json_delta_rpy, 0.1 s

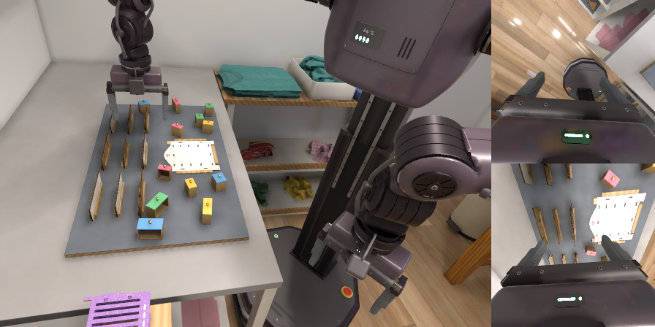R 416 -429 150, 0 0 -100, -83 56 0, 110. L 407 177 111, 0 0 -100, 0 -100 0, 110. Base. Camera 771 192 564, -63 -47 -62, -67 73 14

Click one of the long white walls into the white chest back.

{"right": {"position": {"x": -1.0, "y": -0.5, "z": -20.7}, "rotation": {"roll": -0.2, "pitch": 0.1, "yaw": -0.2}}}
